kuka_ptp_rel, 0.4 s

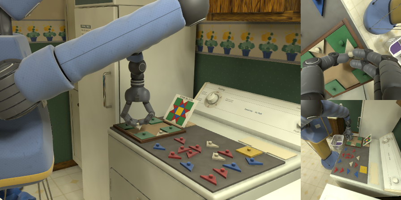R joints 117 10 -106 121 -68 17 42, 547 101 62, 0 -1 -100, -93 37 -1, 4, tips 0 -16 158, 15 13 160, -15 9 159. Torso joints 647. Base. Camera 153 -1168 523, 33 91 -25, 94 -33 1

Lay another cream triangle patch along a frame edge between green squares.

PTP_REL {A1 -1.16, A2 -3.43, A3 0.73, A4 -1.07, A5 0.32, A6 -1.03, A7 3.42}
GRIP(0.1)
SET_torso({t1 2.1})
